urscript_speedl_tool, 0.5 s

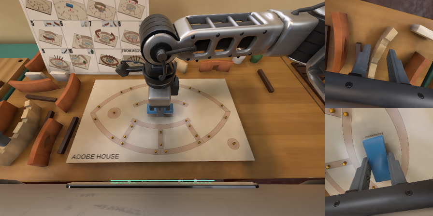R -7 332 210, 0 100 0, -1 0 100, 29. L -400 301 96, 0 99 -17, -100 0 -2, 30. Base. Head 0 58. Camera 378, 0 85 53, 100 0 0

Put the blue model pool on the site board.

speedl(in_tool([-0.001, 0.000, 0.006, 0.00, -0.02, 0.00]), a=5) # right
rq_move(255) # right
speedl(in_tool([0.000, 0.001, -0.001, 0.00, 0.00, 0.00]), a=5) # left
rq_move(186) # left
set_base([0.000, 0.000, 0.000])
set_head([0.00, 0.00])
